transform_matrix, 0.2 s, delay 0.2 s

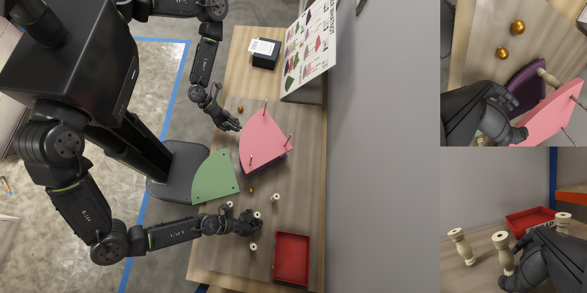R 542 -263 45, 47 61 -64, 80 -60 1, 26, tips 12 13 104, 13 65 105, 5 36 62, -8 34 54, -18 33 47. L 428 63 132, 89 -46 6, -5 3 100, 35, tips 13 -16 104, 20 -63 105, 6 -64 105, -8 -33 56, -17 -33 50. Base. Camera 491 -308 941, -14 32 -94, 98 17 -8
right matrix: 0.378 0.797 0.470 0.542 0.511 -0.603 0.612 -0.263 0.772 0.009 -0.636 0.045; gripper: 0.026; thumb: 0.012 0.013 0.104; index: 0.013 0.065 0.105; middle: 0.005 0.036 0.062; ring: -0.008 0.034 0.054; little: -0.018 0.033 0.047
left matrix: 0.458 -0.052 0.888 0.428 0.889 0.028 -0.457 0.063 -0.001 0.998 0.059 0.132; gripper: 0.035; thumb: 0.013 -0.016 0.104; index: 0.020 -0.063 0.105; middle: 0.006 -0.064 0.105; ring: -0.008 -0.033 0.056; little: -0.017 -0.033 0.050
base: 0.000 0.000 0.000

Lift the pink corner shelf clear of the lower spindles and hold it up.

right matrix: 0.378 0.797 0.470 0.532 0.511 -0.603 0.612 -0.275 0.772 0.009 -0.636 0.059; gripper: 0.025; thumb: 0.013 0.013 0.104; middle: 0.005 0.036 0.061; ring: -0.008 0.034 0.056; little: -0.018 0.033 0.050
left matrix: 0.458 -0.052 0.888 0.439 0.889 0.028 -0.457 0.057 -0.001 0.998 0.059 0.131; gripper: 0.023; thumb: 0.014 -0.030 0.102; index: 0.019 -0.056 0.104; middle: 0.005 -0.058 0.104; ring: -0.008 -0.033 0.055; little: -0.017 -0.033 0.049
